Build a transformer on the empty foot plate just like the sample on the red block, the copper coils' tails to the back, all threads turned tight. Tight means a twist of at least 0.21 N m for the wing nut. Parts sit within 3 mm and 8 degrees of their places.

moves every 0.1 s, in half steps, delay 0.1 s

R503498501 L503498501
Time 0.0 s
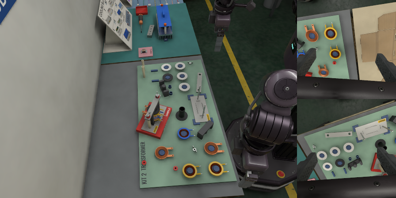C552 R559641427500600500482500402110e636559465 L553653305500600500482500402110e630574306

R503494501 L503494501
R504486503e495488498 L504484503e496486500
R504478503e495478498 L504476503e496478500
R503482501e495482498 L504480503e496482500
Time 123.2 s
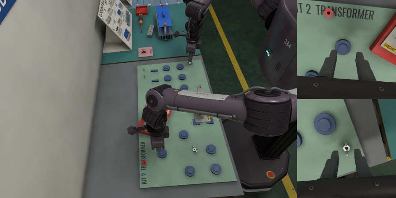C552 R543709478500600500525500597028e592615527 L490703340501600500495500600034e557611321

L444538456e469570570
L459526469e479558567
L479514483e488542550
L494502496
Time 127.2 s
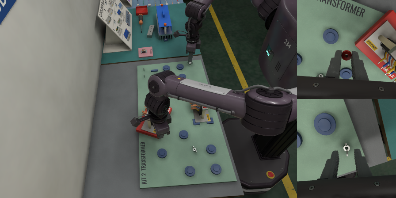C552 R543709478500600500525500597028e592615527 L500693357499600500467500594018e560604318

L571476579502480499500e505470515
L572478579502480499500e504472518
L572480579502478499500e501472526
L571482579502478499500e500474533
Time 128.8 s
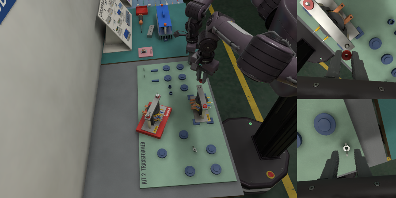C552 R543709478500600500525500597028e592615526 L545683412500600500426500567018e561589342

hold
hold
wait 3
L501500497
L499500498
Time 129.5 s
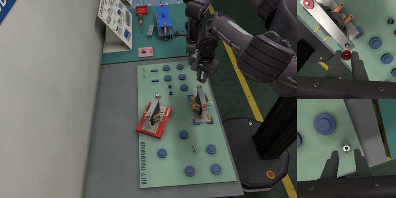C552 R543709478500600500525500597028e592615526 L545683412500600500426500567018e561589342

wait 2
L501498497
hold
R502500499 L501500497
R502510499500498500500 L504512498
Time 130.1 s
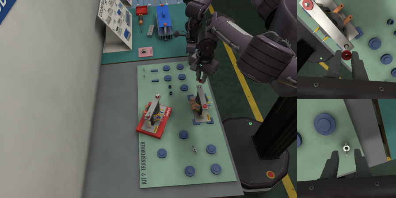C552 R543709478500600500525500597028e592615526 L545683412500600500426500567018e561590342

R502520499e489514496 L504522498
R501528497e491518500 L502524499
R502532499 L502520499
R502524499501498502500 L504516498
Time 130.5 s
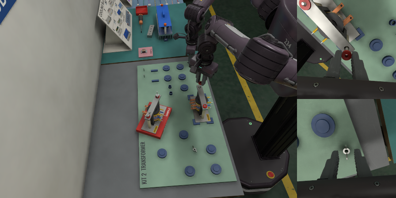C552 R543715478500600499524500597028e590618526 L545687412500600500426500567018e560592343

R504514498 L504512498
R503506496500500500500 L503514496
L501516497
L502516499
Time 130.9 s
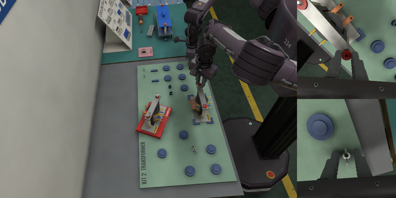C552 R543718478500600500524500597028e590618526 L545691412500600500426500567018e559594344

L502512499
L503506496
hold
hold
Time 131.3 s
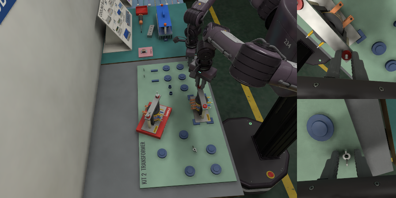C552 R543718478500600500524500597028e590618526 L545693412500600500426500567018e558595344

hold
R502498499500500500479 L502498499500500500513
hold
hold
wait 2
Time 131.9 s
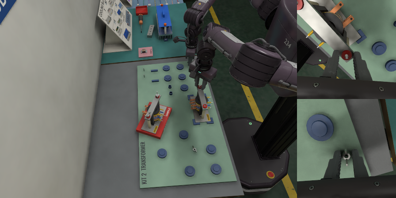C552 R543718478500600500524500597013e590618526 L545693412500600500426500567031e558595344

hold
R504492498 L501492497500498500500
R504480498 L503476496
R501468497501492502500 L501460488500490500500
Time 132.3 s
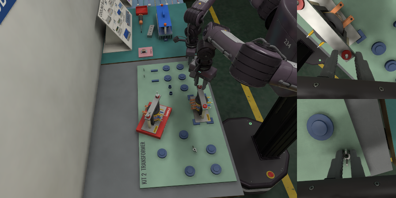C552 R543716478500600500524500597012e591618526 L545691412500600500425500566031e559594343

R501464493500482500500 L499448474500478500497
R502460486500474500500 L492454451500470500500e514480456
R502456477502468499500 L488474428500466500500e516488440
R502456471502464499500 L484494415500464500500
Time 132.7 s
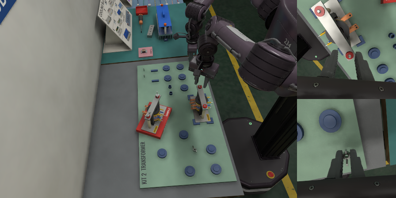C552 R543707476500600500505500600012e591615526 L543682402500600500413500549031e562590333

R503460463500464500500 L482506411500464500500
R503464459500464500500 L483516413500462500500
R504468456500462500500 L487522416498462501500
R503470454500462500500 L487526416498464501500e517518441
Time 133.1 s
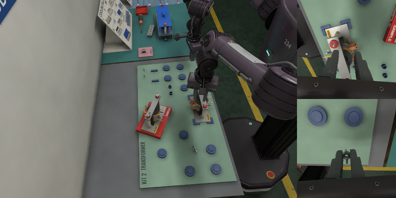C552 R543699467500600500477500597012e586611523 L539686383500600500403500522028e565594317

R502472453500464500500 L485530416500464500500e520520444
R503476450500464500500 L486534418500462500500e520526444
R502478448500464500500e468462464 L486538418500462500500e520528449
R502480448499464498500e467462463 L485538421500464500500
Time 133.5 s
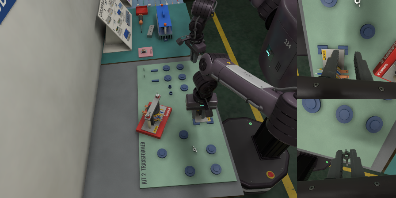C552 R543694456500600500450500587012e579605517 L536693365500600500400500494028e571599304

R503480450500462500500e470470463 L486542423500464500500
R503482450500462500500 L488546428498464501500
R503484450500464500500 L489548434498464501500
R505486449497464499500 L491544447500470500500
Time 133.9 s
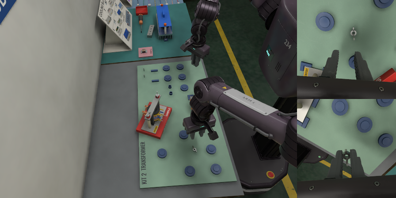C552 R544690445500600501428500569012e573599508 L533704349500600500406500466028e575606295

R502484448498464501500 L495536467500478500500
R503486450500464500500 L499524485498488501500
R503488450500464500500
R502488448500464500500 L501500502501500502500
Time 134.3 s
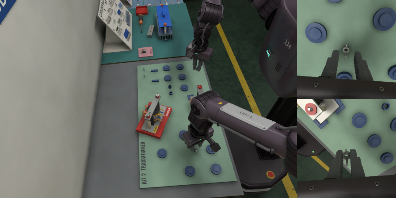C552 R544688433500600500411500546012e567595500 L532709344501600500410500456028e576609293

R504488447498464501500e478480453
R504490447498462501500
R503490450500462500500
R503490450500464500500 L503498501
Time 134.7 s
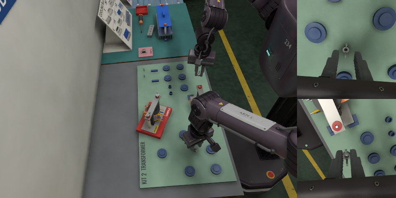C552 R544685422500600500402500519012e563591489 L532709344500600500410500457028e576609293

R503490450500466500500
R503492459497472499500
R503496474498482501500
R503498488500488500500
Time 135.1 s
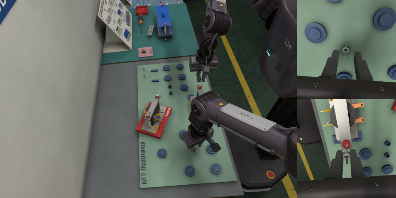C552 R545684413500600500400500498012e560590481 L532709344500600500410500457028e576609293

R502498495
R501498497500498500500
hold
hold
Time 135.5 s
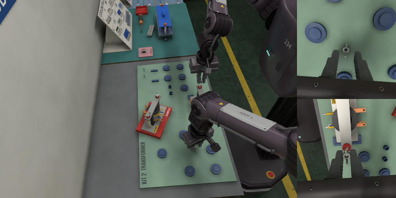C552 R545684411500600500400500495012e560589480 L532709344500600500410500457028e576609293

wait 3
R503500505 L502498504
hold
L502498504
hold
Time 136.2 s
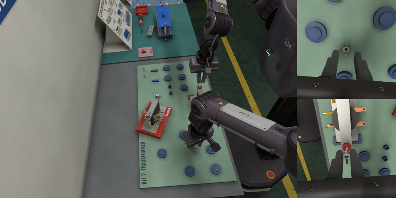C552 R545684412500600500400500495012e560589480 L532709345500600500410500457028e576609293

hold
R502514504 L503510501
R502526504 L504522503
R501528502 L503530501
R500520500 L500532500
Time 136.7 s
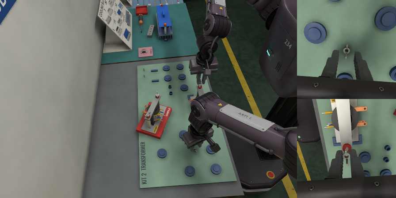C552 R545688412500600500400500495012e558592480 L532713345500600500410500457028e575611294

R503516501 L503526501
R504512503 L503516501
R504506503
hold
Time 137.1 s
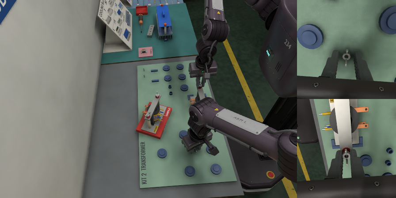C552 R545691412500600500400500495013e558593480 L532718344500600500410500457028e574613294

hold
R504502503500544500500
R504502503500588500500e495516503
R504502503500604500500 Le496492506
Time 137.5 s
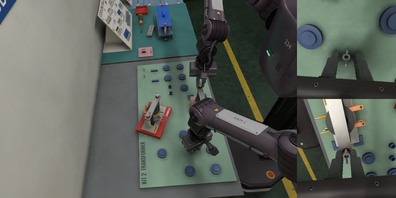C552 R544691412500600500404500527012e557595480 L532718344500600500410500457028e574614294

R504502503500606500500
R504502503500608500500e496508500
R504502503500608500500e500498496
R504502503500606500500 L503500501
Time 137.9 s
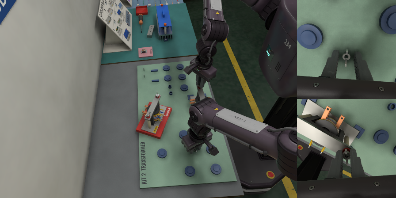C552 R544691412500600500453500588012e557596481 L532718345500600500410500457028e574612294

R504502503500606500500e498502496
R504502503500606500500e500496496
R504502503500606500500
R505502502500606500500e498504496
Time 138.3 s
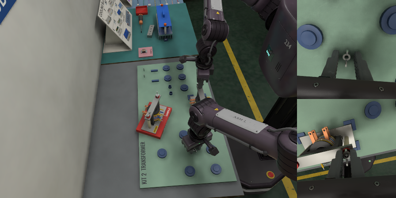C552 R544691412499600500531500595012e556597481 L532718345500600500410500457028e574612295

R504502500500606500500e500494496
R504502500499606498500
R504502500499606498500e497502499
R503502501500606500500e500496496
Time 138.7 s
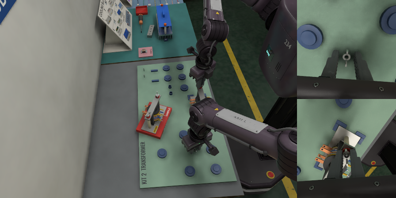C552 R544691412500600500590500544012e556596481 L532718345500600500410500457028e574612295

R503502501500606500500e497504499
R503502501500606500500e499502498
R503500501500606500500e500498496
R503500501500606500500
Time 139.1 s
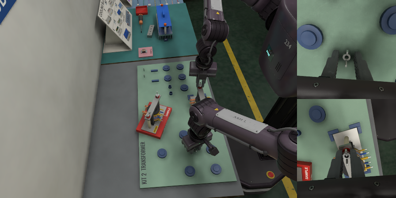C552 R545691412500600500594500465012e557596480 L532718345500600500410500457028e574613295

R503500501500606500500e493516503
R503500501500604500500
R503500501500598500527 L503498501
R503500501500560500500
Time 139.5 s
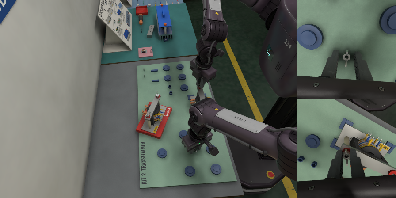C552 R545691412500600500542500409012e555600482 L532718345500600500410500457028e574612294

R503500501500520500500
hold
hold
hold
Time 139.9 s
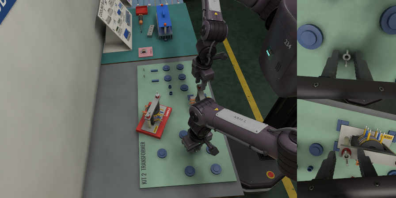C552 R545691412500600500534500406039e555601482 L532718345500600500410500457028e574612294

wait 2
R501490502500484500500e512466492
R502482504498464501500e518456491
R504484503498434501500e514470496
R503494501500408500500e507480492
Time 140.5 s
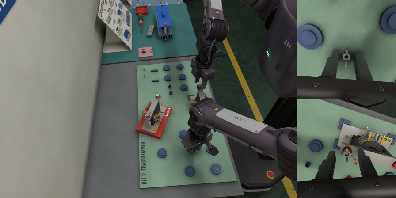C552 R545689412500600500552500414039e558594481 L532718345500600500410500457028e574612294

R501498502500396500500
R501500502500396500500
R503500501500396500500
R503498501500394500500
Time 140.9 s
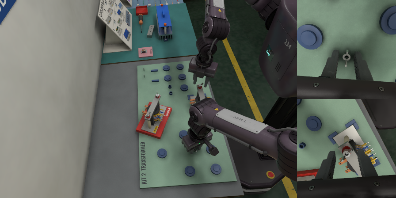C552 R545689412500600500597500476039e559591480 L532718345500600500410500457028e574612294

R503498501500394500500
R503498501500396500500
R501500502498396501500e509480491
R501500502498394501500
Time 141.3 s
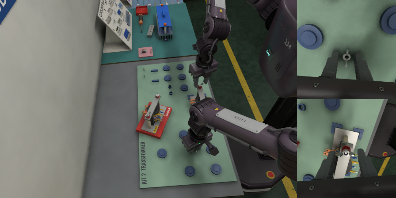C552 R545689412500600500585500553039e561587478 L532718345500600500410500457028e574612294

R504498503500394500500
R504498503500396500500e511480486
R501498502500394500500
R501498502500394500500
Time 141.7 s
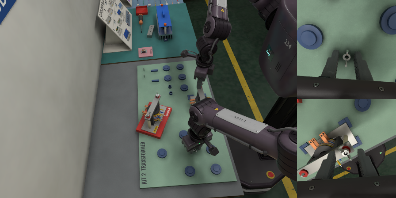C552 R545689412500600500520500598039e563582476 L532718345500600500410500457028e574612294

R503500501500396500500e512480483
R503500501500396500500
R503498501498396501500
R501498502497394499500e514478482
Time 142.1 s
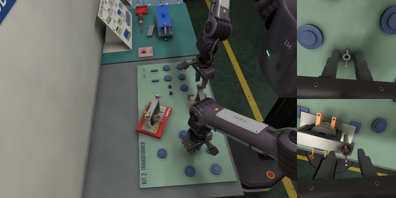C552 R545689412500600500443500582039e566578473 L532718345500600500410500457028e574612294

R501500502500394500500
R503498501500396500500
R504498503500396500500
R501498502500394500500e498504501
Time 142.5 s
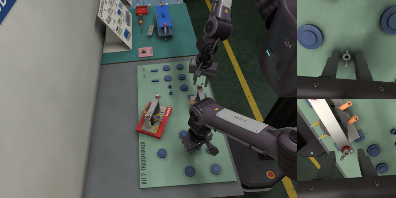C552 R545689412500600500401500516039e570573469 L532718345500600500410500457028e574612295

R501500502500394500500
R501500502499396498500e493508503
R503498501500396500500
R503500501500396500460
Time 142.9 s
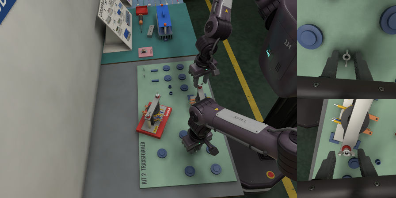C552 R545689412500600500420500440039e570573469 L532718345500600500410500457028e574612294

R503498501500394500500
R504498503500402500500
R502498504500440500500
R501500502500488500500
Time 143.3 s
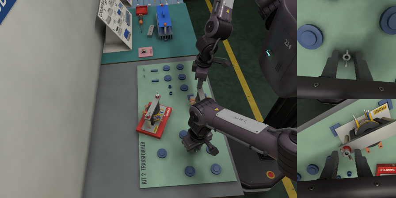C552 R545689412500600500482500402015e573570466 L532718345500600500410500457028e574612294

R502500504500544500500
R502500504500588500500
R502500504500606500500
R502500504500610500500e482522517
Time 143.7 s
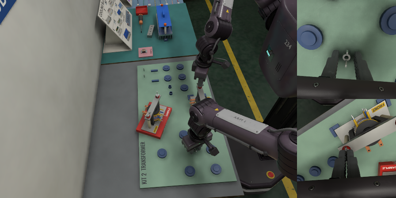C552 R545689412500600500444500417002e570574469 L532718344500600500410500457028e574612294

R502500504500610500500
R502500504500610500500
R502500504500610500500
R502500504500608500500e484520512
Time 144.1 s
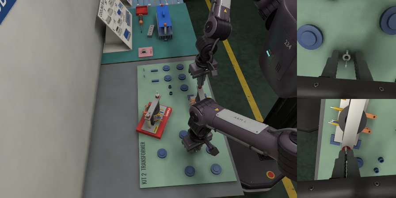C552 R545689412500600500401500486002e566579473 L532718344500600500410500457028e574612294

R504500503501608502500
R504500503501610502500
R504500503500608500500
R504498503500608500500e487522510
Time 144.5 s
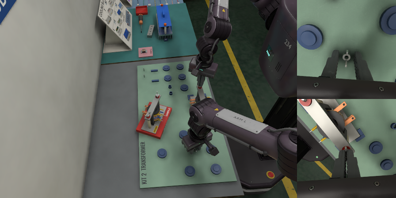C552 R544689412500600500423500564002e563583476 L532718345500600500410500457028e574612294

R504498503500610500500
R504498503500608500500
R504498503500608500500e490520507
R504498503500608500500
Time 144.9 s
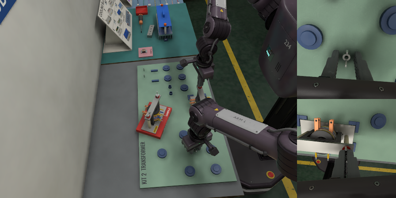C552 R544689412500600500495500600002e560588479 L532718345500600500410500457028e574612294

R504498503500608500500
R504498503500610500500e490520507
R504498503500608500500
R504498503500608500500
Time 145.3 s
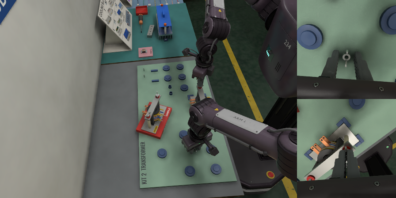C552 R544689412500600500571500570002e558593481 L532718345500600500410500457028e574612294

R504498503500610500500e491518504
R504498503500610500500e498502496
R504498503500608500500e502494495
R504498503500608500500
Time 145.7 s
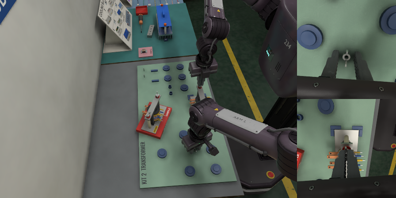C552 R545689412500600500600500495002e558594481 L532718345500600500410500457028e574612294

R504498503500608500500e498502496
R504498503500608500500e502494495
R504498503500608500500
R504498503500602500537e494514501
